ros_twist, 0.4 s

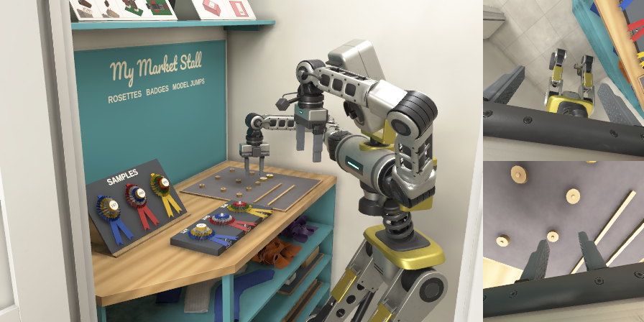R 289 -500 938, 0 0 -100, -100 4 0, 45. L 313 135 1191, 0 0 -100, 0 -100 0, 110. Base. Camera 789 1346 1533, -23 -93 -27, -97 24 0

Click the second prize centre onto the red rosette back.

right_twist: {linear: {x: -0.120, y: -0.178, z: -0.013}, angular: {x: 0.00, y: 0.00, z: 0.00}}
right_gripper: {position: 0.045}
left_twist: {linear: {x: 0.000, y: 0.000, z: 0.000}, angular: {x: 0.00, y: 0.00, z: 0.00}}
left_gripper: {position: 0.110}
cmd_vel: {linear: {x: 0.000, y: 0.000}, angular: {z: 0.000}}
